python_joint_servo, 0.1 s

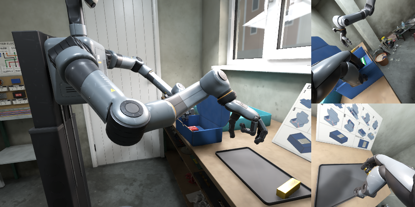R joints 33 45 -38 100 19 -91 80, 632 -278 925, 0 0 -100, 77 -64 -1, 60, tips 17 8 124, 27 86 125, 6 85 125, -13 40 67. L joints 63 65 -99 82 -11 45 65, 531 143 859, 0 -31 -95, -5 95 -30, 4, tips 17 -37 123, 25 -59 124, 6 -57 124, -14 -43 57. Torso joints 679. Base. Camera 273 -786 1192, 10 97 -23, 99 -12 -6
right.servo_j([0.572, 0.789, -0.655, 1.739, 0.340, -1.586, 1.395])
right.gripper.move(0.060)
right.move_thumb(0.017, 0.008, 0.124)
right.move_index(0.027, 0.086, 0.125)
right.move_middle(0.006, 0.085, 0.125)
right.move_ring(-0.013, 0.040, 0.067)
left.servo_j([1.092, 1.133, -1.734, 1.430, -0.192, 0.789, 1.139])
left.gripper.move(0.004)
left.move_thumb(0.017, -0.037, 0.123)
left.move_index(0.025, -0.059, 0.124)
left.move_middle(0.006, -0.057, 0.124)
left.move_ring(-0.014, -0.043, 0.057)
torso.move(0.679)
base.move(0.000, 0.000, 0.000)

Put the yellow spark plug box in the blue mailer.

right.servo_j([0.662, 0.745, -0.640, 1.482, 0.326, -1.588, 1.484])
right.gripper.move(0.045)
right.move_thumb(0.017, 0.019, 0.124)
right.move_index(0.026, 0.077, 0.125)
right.move_middle(0.006, 0.080, 0.125)
left.servo_j([1.089, 1.132, -1.731, 1.428, -0.189, 0.791, 1.135])
left.gripper.move(0.000)
left.move_thumb(0.020, -0.064, 0.111)
left.move_index(0.024, -0.046, 0.119)
left.move_middle(0.006, -0.041, 0.114)
left.move_ring(-0.013, -0.043, 0.057)
